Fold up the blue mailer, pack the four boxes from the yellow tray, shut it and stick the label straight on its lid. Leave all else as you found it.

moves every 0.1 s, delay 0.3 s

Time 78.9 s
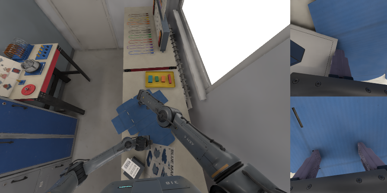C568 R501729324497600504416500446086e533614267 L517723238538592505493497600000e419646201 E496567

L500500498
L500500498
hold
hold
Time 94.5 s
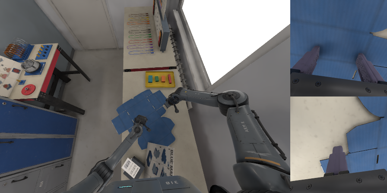C568 R556724315492600503418495443000e598598280 L495729276497600506417501444085e450651200 E496567

hold
hold
hold
hold
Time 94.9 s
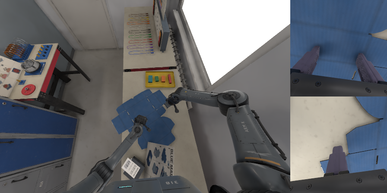C568 R556724315492600503418495443000e598598280 L495729276496600506417500444085e450651200 E496567

hold
hold
L499502500
hold
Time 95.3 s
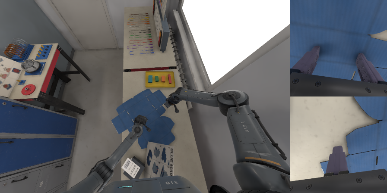C568 R556724315492600503418495443000e598598280 L495729276496600506417500444085e450651200 E496567

hold
hold
hold
hold
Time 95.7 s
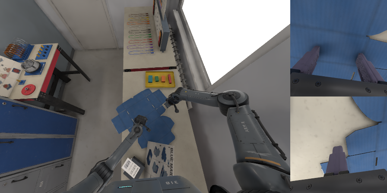C568 R556724315492600503418495443000e598598280 L495729276497600506417501444085e450651200 E496567

hold
hold
hold
hold
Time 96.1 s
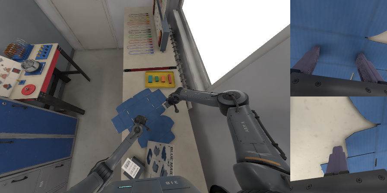C568 R556724315492600503418495443000e598598280 L495729276497600506417500444085e450651200 E496567

hold
hold
hold
hold
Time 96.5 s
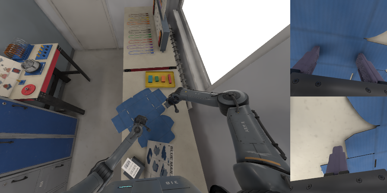C568 R556724315492600503418495443000e598598280 L495729276497600506417500444085e450651200 E496567

hold
hold
hold
hold
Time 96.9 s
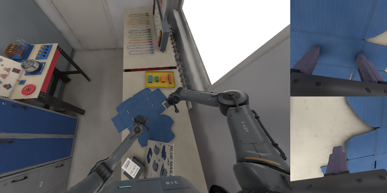C568 R556724315492600503418495443000e598598280 L495729276497600506417501444085e450651200 E496567

hold
hold
hold
hold
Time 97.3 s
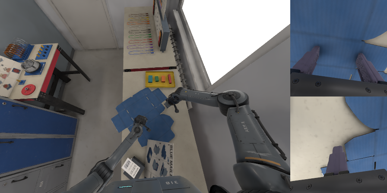C568 R556724315492600503418495443000e598598280 L495729276497600506417501444085e450651200 E496567

hold
hold
hold
hold
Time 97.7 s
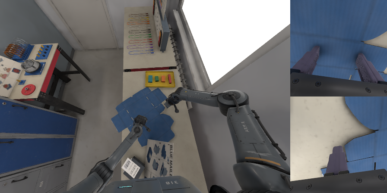C568 R556724315492600503418495443000e598598280 L495729276497600506417501444085e450651200 E496567

hold
hold
hold
hold
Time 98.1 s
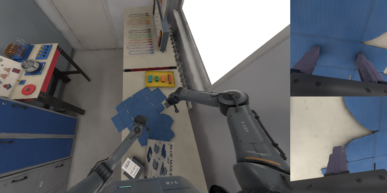C568 R556724315492600503418495443000e598598280 L495729276497600506417501444085e450651200 E496567

hold
hold
hold
hold
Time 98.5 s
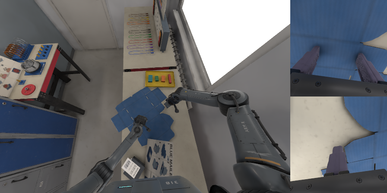C568 R556724315492600503418495443000e598598280 L495729276497600506417501444085e450651200 E496567

hold
hold
hold
hold
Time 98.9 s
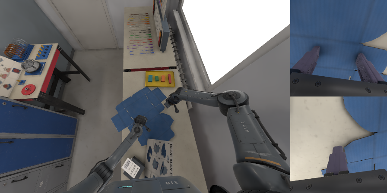C568 R556724315492600503418495443000e598598280 L495729276497600506417501444085e450651200 E496567

hold
hold
hold
hold
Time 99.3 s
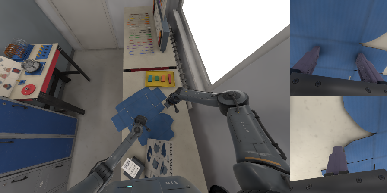C568 R556724315492600503418495443000e598598280 L495729276497600506417501444085e450651200 E496567

hold
hold
hold
hold
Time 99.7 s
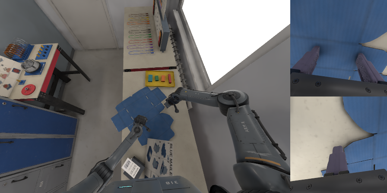C568 R556724315492600503418495443000e598598280 L495729276497600506417501444085e450651200 E496567

hold
hold
R500501502
R497503508499499499500
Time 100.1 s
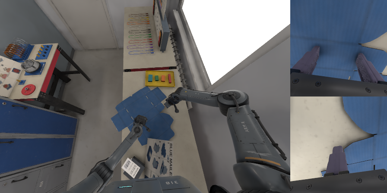C568 R556724315492600503418495443000e598598280 L495729276497600506417501444085e450651200 E496567

R493505515499498499500
R492507519499498499500 L499502500
R494507518499499498500
R493507516499499498500
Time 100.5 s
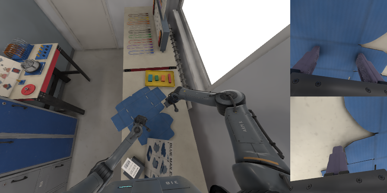C567 R548726319493600502419495442000e589600282 L488731277497600506417501444085e442652201 E496567

R494507512499498498500
R496507506500499498500
R497507501501500498500
R497505497
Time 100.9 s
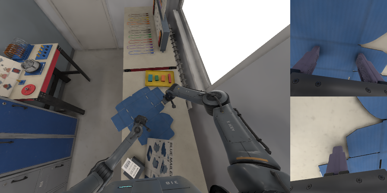C568 R552728325495600500420496440000e584603282 L495729276497600506417500444085e450651200 E496567

R495502496500500499500
R494501496
R493500495
R492500495
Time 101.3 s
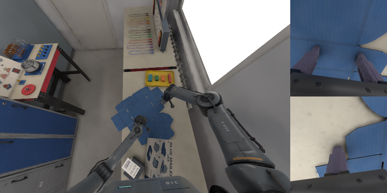C568 R551730325497600501420498440000e579606281 L495729276497600506417501444085e450651200 E496567

R494500496500500501500e501497501
R493498495501500505500e511494501
R494495494502500508500
R495492494502499509500
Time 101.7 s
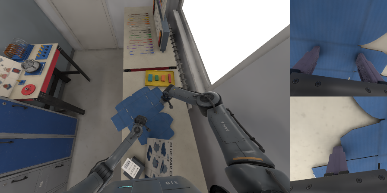C567 R541732326498600501420499440000e571607283 L488731277497600506417500444085e442652201 E496567

R494490494502499509500
R493489494501499508500
R493489493501499507500
R492489493500500506500
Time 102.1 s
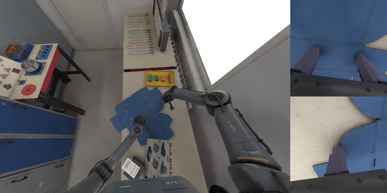C567 R539729324487599504421492439000e579604283 L488731277497600506417501444085e443652201 E496567

R493490493500500505500
R495494495500499504500
hold
R498501498
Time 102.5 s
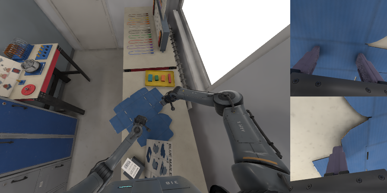C567 R537724322478597506422487439000e587601282 L488731277497600506417500444085e442652201 E496567

hold
hold
hold
hold
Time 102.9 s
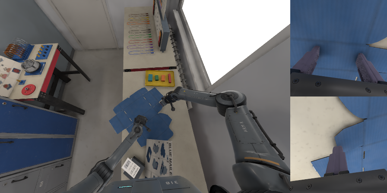C568 R543722320476597506423485438000e597599280 L495729276496600506417500444085e450651200 E496567

hold
hold
hold
hold
